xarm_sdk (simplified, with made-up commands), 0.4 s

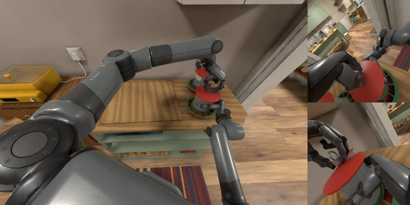R 625 -74 853, 46 85 -26, 88 -48 0, 96, tips 16 -17 120, 29 105 124, 6 99 125, -17 98 122. L 622 -66 939, 0 0 -100, -6 100 0, 22, tips 17 -27 123, 25 -65 124, 6 -67 124, -14 -42 56. Base. Head 25 49. Camera 120 33 1312, 59 27 -76, 42 -91 0
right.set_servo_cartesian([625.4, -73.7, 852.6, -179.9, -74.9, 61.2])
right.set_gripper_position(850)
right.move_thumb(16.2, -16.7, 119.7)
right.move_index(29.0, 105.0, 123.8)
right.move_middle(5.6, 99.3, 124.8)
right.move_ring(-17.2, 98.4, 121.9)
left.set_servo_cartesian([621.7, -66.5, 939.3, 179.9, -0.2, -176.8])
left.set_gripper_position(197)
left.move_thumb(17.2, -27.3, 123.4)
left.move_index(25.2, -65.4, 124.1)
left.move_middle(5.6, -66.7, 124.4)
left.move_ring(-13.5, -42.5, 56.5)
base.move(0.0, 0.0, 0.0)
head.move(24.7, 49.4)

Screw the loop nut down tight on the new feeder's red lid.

right.set_servo_cartesian([624.9, -73.4, 849.3, -179.9, -74.8, 61.3])
right.set_gripper_position(773)
right.move_thumb(14.6, -1.0, 123.0)
right.move_index(29.2, 87.0, 128.0)
right.move_middle(6.6, 96.6, 124.7)
right.move_ring(-17.2, 96.3, 122.0)
left.set_servo_cartesian([622.7, -67.4, 940.2, 180.6, -0.4, -191.7])
left.set_gripper_position(240)
left.move_thumb(16.5, -24.8, 123.7)
left.move_index(25.3, -68.3, 124.3)
left.move_middle(5.6, -69.8, 124.4)
left.move_ring(-13.4, -42.2, 56.3)
